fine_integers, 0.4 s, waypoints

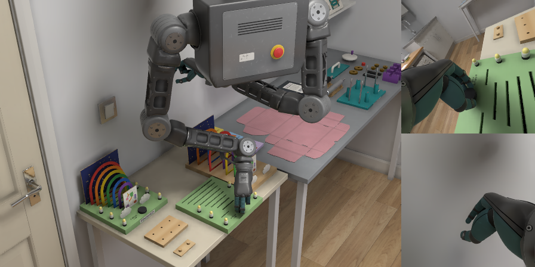R 378 131 403, 51 60 -61, 61 24 75, 11, tips 15 29 124, 15 65 126, 6 44 74, -10 40 66. L -60 45 39, 0 -1 -100, 91 -40 0, 25, tips 14 -25 124, 24 -64 125, 6 -66 125, -10 -43 56. Base. Camera -1454 685 1244, 82 -29 -50, -35 -94 -3
37756,13099,40316,13113,23345,12899,1084,1503,2873,12447,1532,6527,12576,619,4386,7391,-994,4023,6576,-5975,4545,3945,26258,17096,-128,2487,1447,-2478,12435,2419,-6353,12522,571,-6578,12482,-1025,-4319,5559,0,0,0

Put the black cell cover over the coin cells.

37775,13119,40323,13109,23356,12907,1119,1490,2885,12446,1517,6511,12570,609,4393,7409,-992,4054,6499,-5757,4459,3965,31065,4105,-65,979,1695,-5336,11453,2176,-5024,12054,555,-5185,11899,-1021,-4233,5623,-3,8,-4
